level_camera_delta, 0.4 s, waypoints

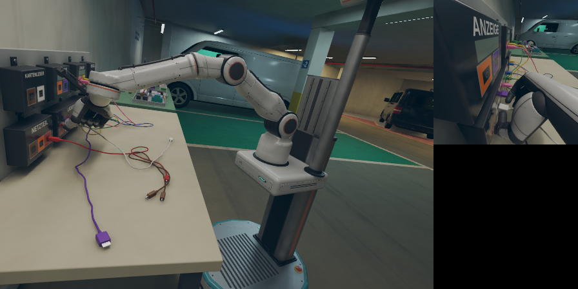R -480 301 816, -55 84 2, -10 -9 99, 13, tips 28 42 155, 24 91 157, 9 62 105, -14 57 93, -30 55 84. Base. Camera 1210, 6 31 95, 98 -18 0

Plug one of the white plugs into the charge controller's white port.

R514502502496490497499t496501500i500500500m500501500r500500500l500500500 B500500500
